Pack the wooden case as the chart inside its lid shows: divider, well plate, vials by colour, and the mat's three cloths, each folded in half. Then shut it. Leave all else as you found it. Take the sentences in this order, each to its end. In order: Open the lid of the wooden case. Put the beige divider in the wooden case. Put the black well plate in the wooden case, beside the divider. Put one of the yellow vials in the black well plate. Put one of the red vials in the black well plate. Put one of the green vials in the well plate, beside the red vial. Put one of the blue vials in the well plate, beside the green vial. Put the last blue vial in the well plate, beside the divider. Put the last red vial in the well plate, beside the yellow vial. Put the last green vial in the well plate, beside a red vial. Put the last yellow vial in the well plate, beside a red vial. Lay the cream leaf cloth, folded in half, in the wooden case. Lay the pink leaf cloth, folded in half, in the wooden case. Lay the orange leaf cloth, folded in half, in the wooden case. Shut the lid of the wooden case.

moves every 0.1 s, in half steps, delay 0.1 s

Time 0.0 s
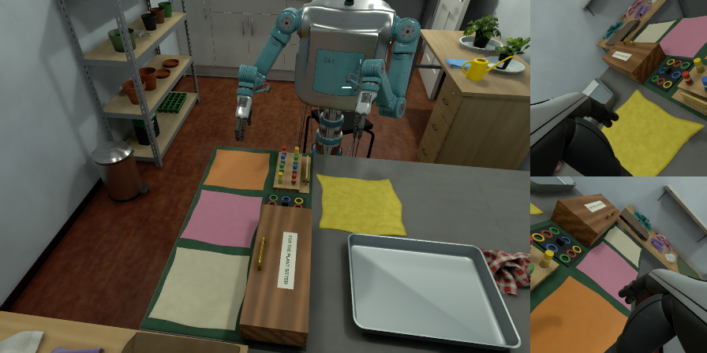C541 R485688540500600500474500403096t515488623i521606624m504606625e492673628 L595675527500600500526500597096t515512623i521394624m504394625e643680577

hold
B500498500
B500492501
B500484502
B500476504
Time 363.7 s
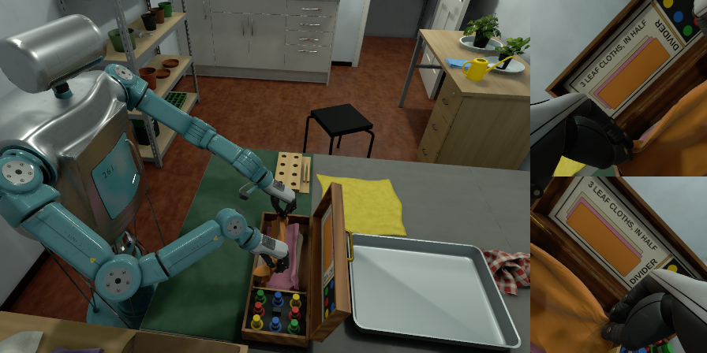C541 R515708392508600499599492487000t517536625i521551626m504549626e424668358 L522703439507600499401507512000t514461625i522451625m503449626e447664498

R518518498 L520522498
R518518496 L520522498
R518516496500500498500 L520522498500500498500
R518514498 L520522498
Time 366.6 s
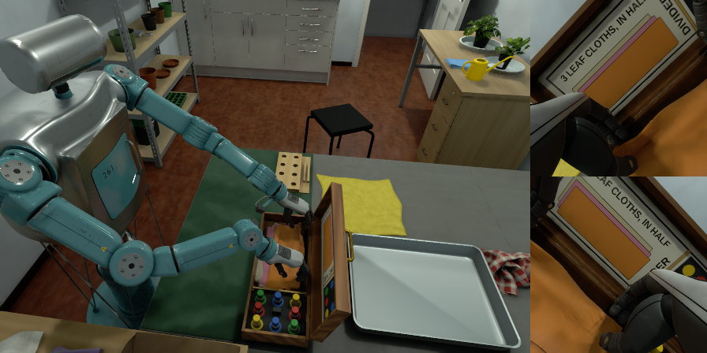C541 R526715391511599499599489488025t515527624i521567626m504567625e430665365 L534714437510599498401510512025t515473624i521433626m504433625e451657489

R488458501 L486460502
R480452504500500502500 L476454503500500502500
R470448505500500504500 L464452502500500504500
R457450509501500506500 L450454502500500504500
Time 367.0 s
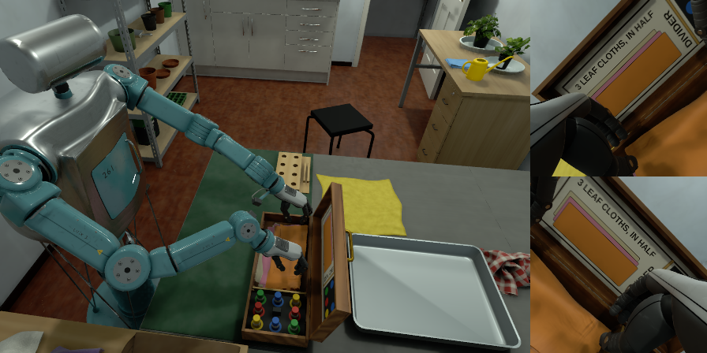C541 R524706391510599499599490488025t515527624i521567626m504567625e429663361 L531706438510599498401510512025t515473624i521433626m504433625e451658495

R447458510501500506500 L440458501501500506500
R445468512501500506500 L440466501501500506500e497504530
R449476512 L444474502501500506500
R461482508500500504500 L458484503
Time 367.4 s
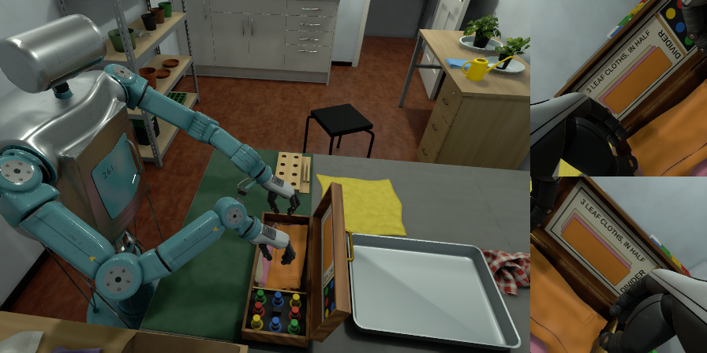C541 R513697393507600499599493488025t515527624i521567626m504567625e426664356 L519697438507600498401507512025t515473624i521433626m504433625e450660502

R473490507 L472490501
R486496504 L486494500
R496498500
hold
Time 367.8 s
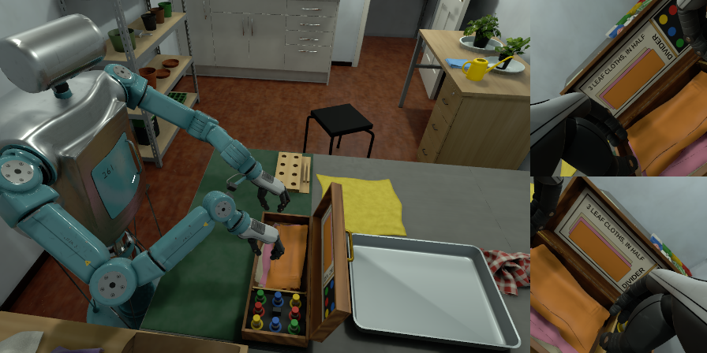C541 R507694395506600499599494488025t515527624i521567626m504567625e424665354 L512694438506600499401506512025t515473624i521433626m504433625e449661505

hold
hold
Le509490505
Le513480511
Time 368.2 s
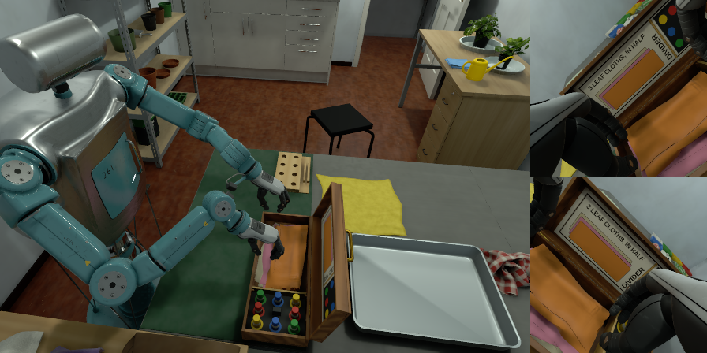C541 R507694395505600499599495488025t515527624i521567626m504567625e424665354 L512694438505600499401505512025t515473624i521433626m504433625e449661505

Rt500499500i500501500m500501500 Lt500502500i500498500m500498500e515474512
R502494502t500495500i500504500m500505500 L508492501500500498500t500508500i500493500m500492500
R504488502 L516482502500500496500t500513500i500487500m500487500
R508478501t500497500 L528470503499502494500t500514500i500486500m500486500
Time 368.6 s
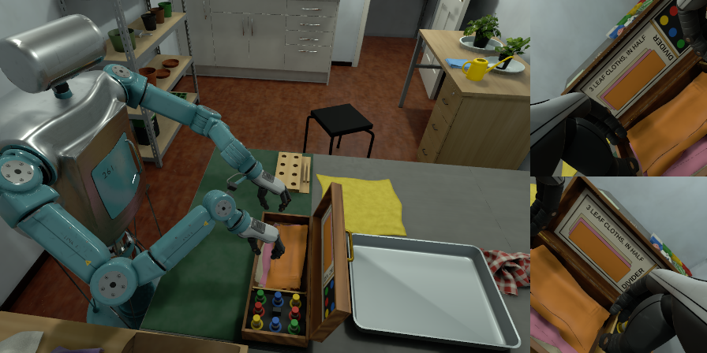C541 R507693395505600499599495488030t515524624i521569626m504570625e424665354 L514693438506600499401507512034t515478624i521429626m504428625e452656507

R508474503 L536464502499502492500
R511470505500500502500e519480504 L541462503499504490500
R513470505e521478504 L543462503499504490500
R513472505 L545462505499502488500
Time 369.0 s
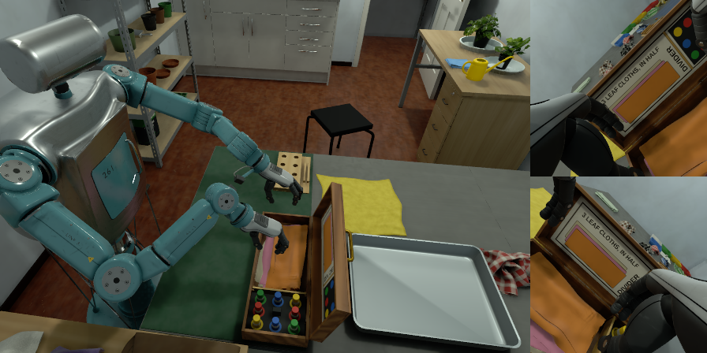C541 R509687395505600499599495488034t515523624i521571626m504572625e427662355 L521685439512599498402512514057t515489624i521417626m504417625e454653506

R513472505500500502500 L545464503499502488500
R515470504 L543464503499504488500
R515472504 L543464505499504488500
R517474504 L545466505498504486500e508476501
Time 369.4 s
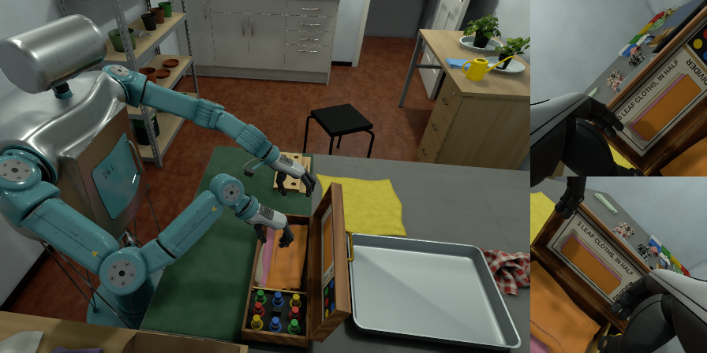C541 R512681396504600500599496488034t515523624i521571626m504572625e431659356 L531678440520598497403520516058t515489624i521417626m504417625e456649505

R517474506500500502500 L547466505496504486500
R519474504 L547470505496504486500
R519474504 L549478503496504486500
R521474506 L553488502498504486500
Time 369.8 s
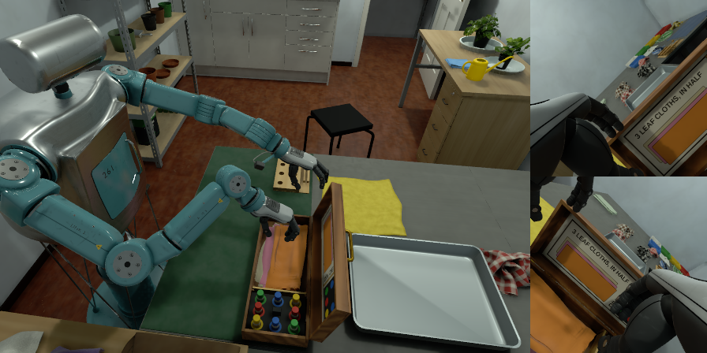C541 R516676397503600500599497488034t515523624i521571626m504572625e434654359 L541671441529595494406530518058t515489624i521417626m504417625e458644504

R521476506500502502500 L555496502498504486500
R523478505 L557504502497504488500
R523478505 L556508500497504490500
R523478503 L552518496497502492500
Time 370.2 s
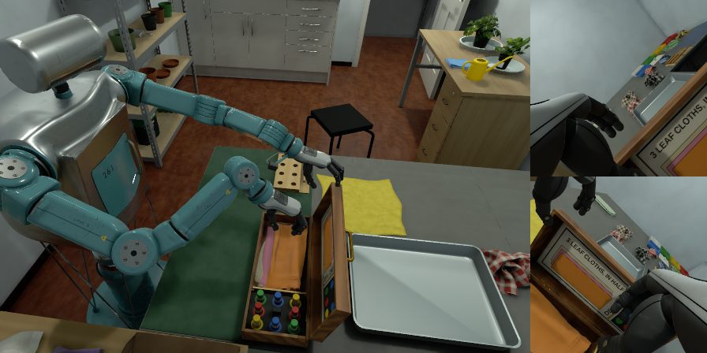C541 R520671399502600500599498487034t515523624i521571626m504572625e438650363 L554670441537592492410538521058t515489624i521417626m504417625e459641499

R523478503500500500500 L542532495
R525480505 L532544496
R525482507500498502500 L522552498
R521484504 L508550499
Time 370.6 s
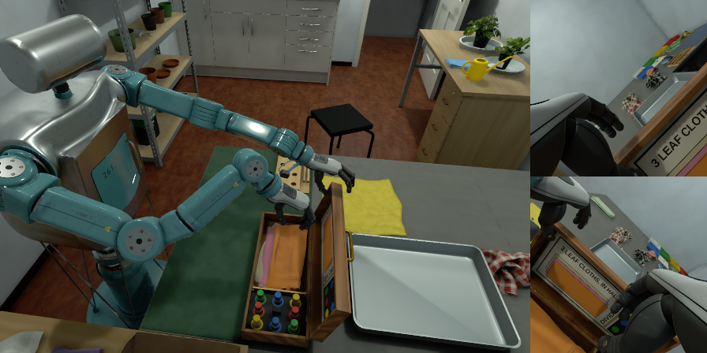C541 R525667400501600500599499488034t515523624i521571626m504572625e441644367 L562678440539592491411540521058t515489624i521417626m504417625e458638487

R514488502500500500500 L500536500e489490455
R508494501 L498520502502498500500e493494475
Le497496490
hold
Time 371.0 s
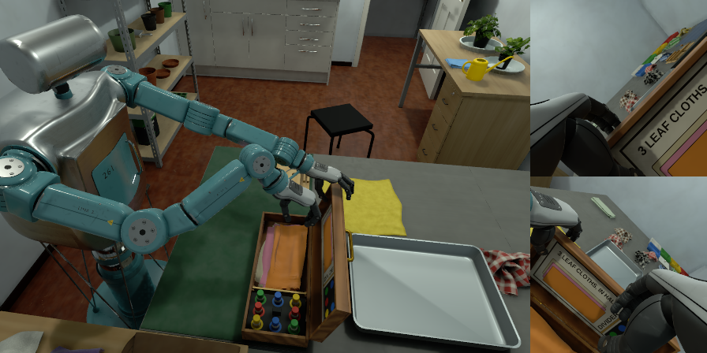C541 R528665400500600500599500488034t515523624i521571626m504572625e443641370 L562684441540591492411540521058t515489624i521417626m504417625e456635477

hold
hold
hold
L500496500498500498500e505512528
L494498499498502500500e510524555
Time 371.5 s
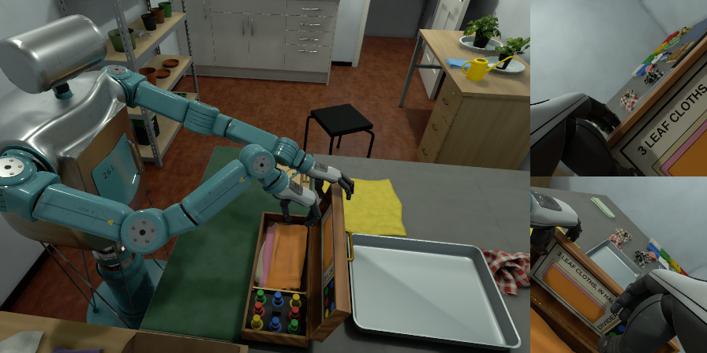C541 R528664400501600500599499488034t515523624i521571626m504572625e443641369 L562684440540591492411541520058t515489624i521417626m504417625e456635477

R500500502 L484502502498502500500e512528567
L478502502e508526568
L476496503498500498500
L476498503500500498500
